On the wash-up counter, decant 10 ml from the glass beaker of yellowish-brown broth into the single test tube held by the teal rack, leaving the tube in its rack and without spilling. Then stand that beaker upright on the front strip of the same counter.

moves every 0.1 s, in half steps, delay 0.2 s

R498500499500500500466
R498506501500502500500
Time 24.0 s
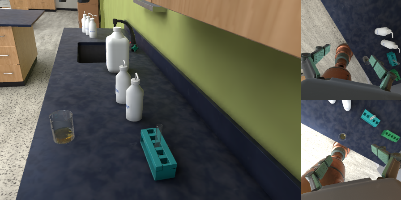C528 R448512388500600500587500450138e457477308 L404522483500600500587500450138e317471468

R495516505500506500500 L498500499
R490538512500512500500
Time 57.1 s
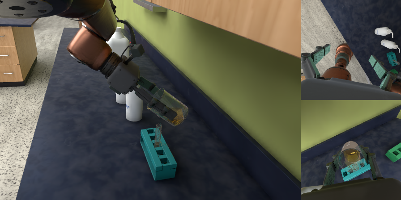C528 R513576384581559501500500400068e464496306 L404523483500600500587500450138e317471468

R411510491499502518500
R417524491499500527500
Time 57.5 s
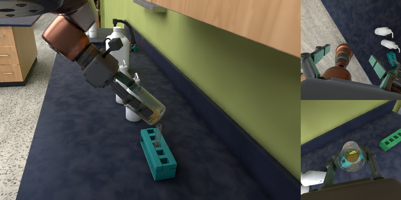C528 R497576383574567500500500400068e464496304 L404523483500600500587500450138e317471468

R430548490501500540500
R429550492501500542500
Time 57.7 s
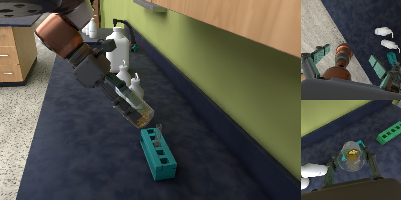C528 R490579382567574500500500400068e463497303 L404523483500600500587500450138e317471468

R429550492501500542500
R429550492499500539500
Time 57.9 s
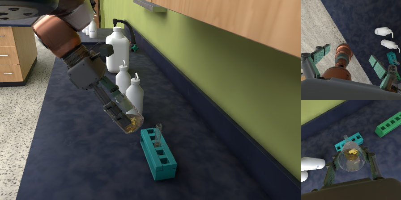C528 R484584381557582500500500400068e463497302 L404523483500600500587500450138e317471468

R432550491499500539500
R430550490499500539500
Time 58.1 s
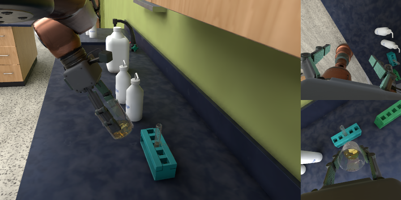C528 R477589380546589500500500400068e463498301 L404523483500600500587500450138e317471468

R430548490501500542500
R429548492501500540500
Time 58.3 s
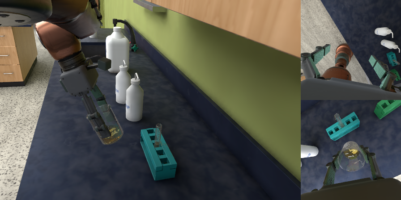C528 R471593380535594500500499400068e463498301 L404523483500600500587500450138e317471468

R432550491501502540500
R440550493501500534500
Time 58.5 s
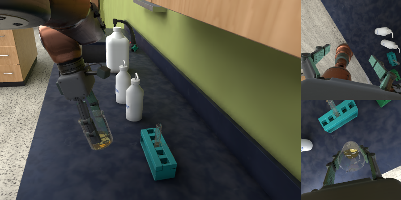C528 R465598379523597499500499400068e463499300 L404523483500600500587500450138e317471468

R454548495501500527500
R470544496499500516500
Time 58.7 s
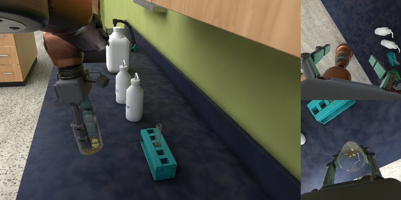C528 R458602378511599500500500400068e463499301 L404523482500600500587500450138e317471468

R482540497499500510500
R492530498
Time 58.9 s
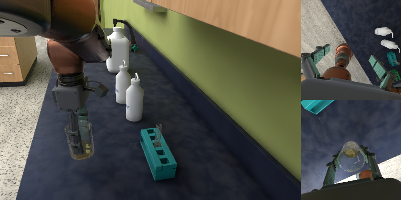C528 R455607378503600500500500400068e464500303 L404523483500600500587500450138e317471468

R496522499
R498514499
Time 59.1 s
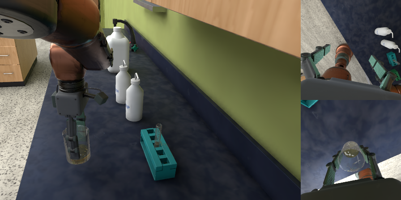C528 R453611378500600499500499400068e465500305 L404523483500600500587500450138e317471468

hold
R500502500
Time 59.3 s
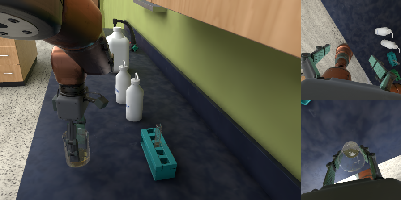C528 R453613378500600499500499400068e466500306 L404523483500600500587500450138e317471468

hold
hold
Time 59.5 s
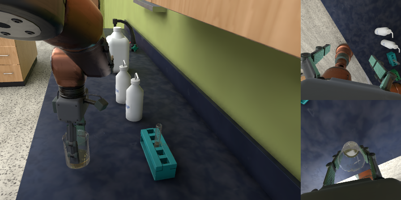C528 R453613378500600499500499400068e466500306 L404523483500600500587500450138e317471468

R500500500500500500532
hold
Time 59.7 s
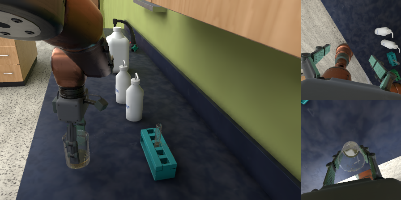C528 R453613378500600500500500400068e466500306 L404523483500600500587500450138e317471468

hold
hold
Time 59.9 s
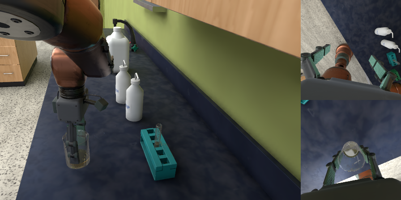C528 R453613378500600500500500400070e466500306 L404523483500600500587500450138e317471468

hold
hold
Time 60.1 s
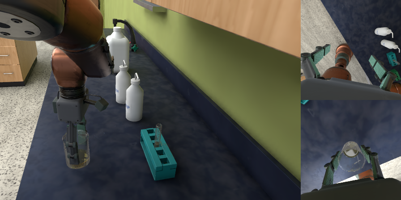C528 R453613378500600500500500400085e466500306 L404523483500600500587500450138e317471468

hold
hold
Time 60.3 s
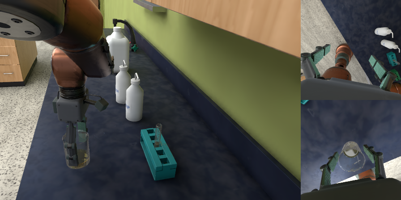C528 R453613378500600500500500400100e466500306 L404523483500600500587500450138e317471468

R498494499
R498484499
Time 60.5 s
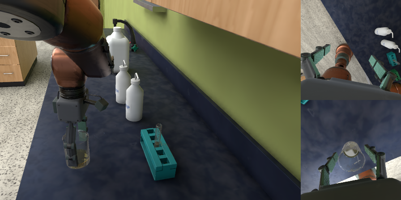C528 R453613378500600500500500400100e466500306 L404523483500600500587500450138e317471468

R498466499
R500442500
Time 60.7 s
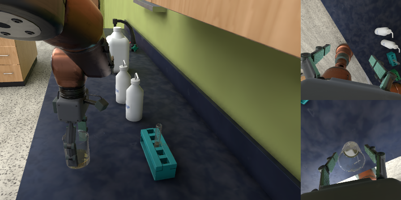C528 R453613378500600500500500400100e465500305 L404523483500600500587500450138e317471468

R498424499
R494414498
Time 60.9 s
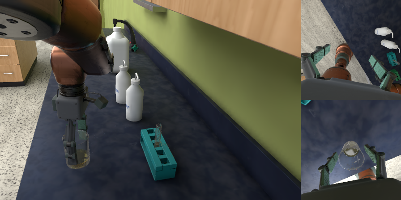C528 R453610377500600500500500400100e464500302 L404523483500600500587500450138e317471468

R485414496
R476418495
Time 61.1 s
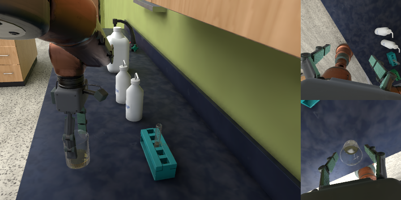C528 R453602377500600500500500400100e462500298 L404523482500600500587500450138e317471468

R477432493
R481450495
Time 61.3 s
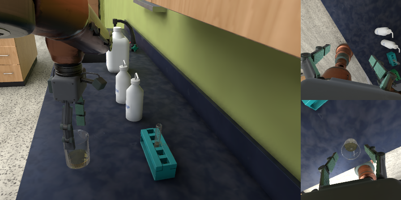C528 R452594377500600500500500400100e460499295 L404523483500600500587500450138e317471468

R487472496
hold
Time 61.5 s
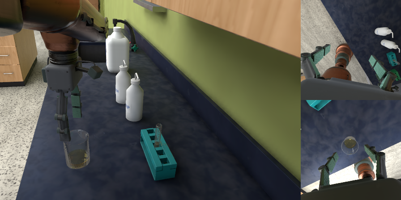C528 R450588376500600500500500400100e459500293 L404523482500600500587500450138e317471468

R496496501
hold
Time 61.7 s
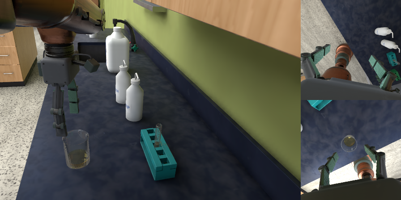C528 R448586376500600500500500400100e458500292 L404523482500600500587500450138e317471468

hold
hold
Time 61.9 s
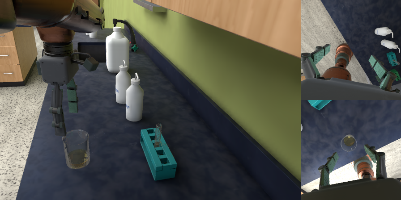C528 R448586376500600500500500400100e459499293 L404523483500600500587500450138e317471468

hold
hold
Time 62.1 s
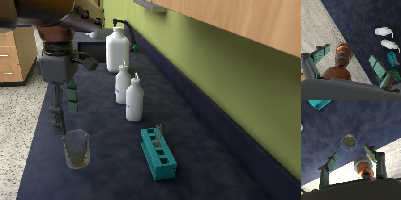C528 R448586376500600500500500400100e459499293 L404523483500600500587500450138e317471468

R500500500
hold
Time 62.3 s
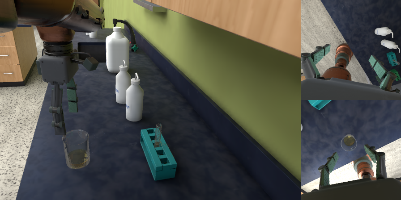C528 R448586376500600500500500400100e459499293 L404523482500600500587500450138e317471468

hold
hold
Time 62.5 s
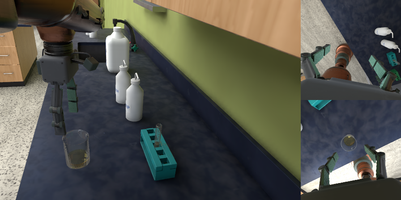C528 R448586376500600500500500400100e459499293 L404523483500600500587500450138e317471468

hold
hold
